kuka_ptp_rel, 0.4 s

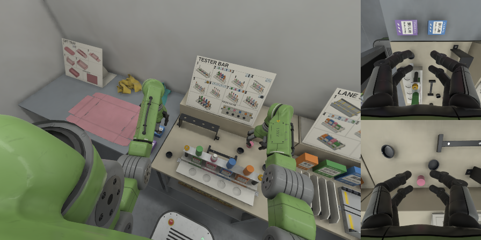R joints -2 23 42 26 144 111 55, 622 -183 121, 0 0 -100, 0 100 0, 37, tips 18 -26 147, 18 26 146, -18 27 146, -18 -26 146. L joints 16 -18 75 54 57 -144 -141, 473 310 196, 0 0 -100, 100 -4 0, 37, tips 19 27 146, 18 -26 146, -18 -26 146, -18 26 147. Torso joints 808. Base. Camera 102 30 847, 55 24 -80, 40 -92 0

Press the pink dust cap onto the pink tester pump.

R: PTP_REL {A1 0.01, A2 1.94, A3 -1.96, A4 -0.91, A5 0.50, A6 -0.97, A7 0.48}
L: PTP_REL {A1 -0.20, A2 1.40, A3 -0.94, A4 -0.89, A5 -0.37, A6 0.37, A7 -0.11}
L: GRIP(36.8)
SET_base({forward 13.3, left 0.0, turn_left -0.10})
